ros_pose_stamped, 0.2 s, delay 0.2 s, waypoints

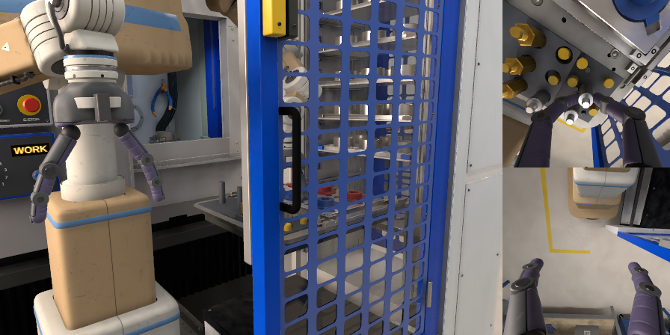R 340 -65 183, 0 0 -100, 0 100 0, 126, tips 0 -74 146, 0 74 147. L 155 408 46, 0 0 -100, 82 58 0, 17, tips 0 16 145, 0 -17 146. Base. Camera 833 -186 304, -80 58 -17, 59 81 -2
right_pose: {position: {x: 0.3397, y: -0.0646, z: 0.1835}, orientation: {x: 0.000, y: -1.000, z: 0.000, w: 0.001}}
right_gripper: {position: 0.1261}
right_thumb: {thumb_x: 0.0000, thumb_y: -0.0744, thumb_z: 0.1461}
right_index: {index_x: 0.0000, index_y: 0.0736, index_z: 0.1467}
left_pose: {position: {x: 0.1553, y: 0.4079, z: 0.0460}, orientation: {x: 0.460, y: 0.888, z: 0.000, w: 0.001}}
left_gripper: {position: 0.0166}
left_thumb: {thumb_x: 0.0000, thumb_y: 0.0165, thumb_z: 0.1449}
left_index: {index_x: 0.0000, index_y: -0.0168, index_z: 0.1458}
base: {forward: 0.0000, left: 0.0000, turn_left: 0.000}

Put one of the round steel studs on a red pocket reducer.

right_pose: {position: {x: 0.3395, y: -0.0642, z: 0.1836}, orientation: {x: 0.001, y: -1.000, z: 0.000, w: 0.001}}
left_pose: {position: {x: 0.1324, y: 0.4346, z: 0.0872}, orientation: {x: 0.456, y: 0.890, z: 0.001, w: 0.000}}
left_gripper: {position: 0.0027}
left_thumb: {thumb_x: 0.0000, thumb_y: -0.0125, thumb_z: 0.1290}
left_index: {index_x: 0.0000, index_y: 0.0242, index_z: 0.1199}
base: {forward: 0.0000, left: 0.0005, turn_left: 0.000}
